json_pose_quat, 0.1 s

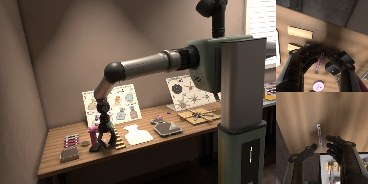R 320 -376 58, 0 0 -100, 100 4 0, 25, tips 0 -22 145, 23 20 147, 0 20 146, -23 20 147. L 259 634 29, 0 2 -100, -20 98 2, 21, tips 0 20 145, 23 -19 147, 0 -19 147, -23 -19 146. Base. Camera -828 753 605, 92 -29 -25, -32 -94 -10
{"right": {"position": [0.320, -0.376, 0.058], "rotation": [0.000, -0.691, -0.723, 0.000], "gripper": 0.025, "thumb": [0.000, -0.022, 0.145], "index": [0.023, 0.020, 0.147], "middle": [0.000, 0.020, 0.146], "ring": [-0.023, 0.020, 0.147]}, "left": {"position": [0.259, 0.634, 0.029], "rotation": [0.002, -0.102, 0.995, 0.012], "gripper": 0.021, "thumb": [0.000, 0.020, 0.145], "index": [0.023, -0.019, 0.147], "middle": [0.000, -0.019, 0.147], "ring": [-0.023, -0.019, 0.146]}, "base": [0.000, 0.000, 0.000]}

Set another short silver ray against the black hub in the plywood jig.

{"right": {"gripper": 0.024}, "left": {"position": [0.265, 0.635, 0.025], "rotation": [0.001, -0.106, 0.994, 0.012], "thumb": [0.000, 0.021, 0.145], "middle": [0.000, -0.018, 0.147], "ring": [-0.023, -0.018, 0.146]}}
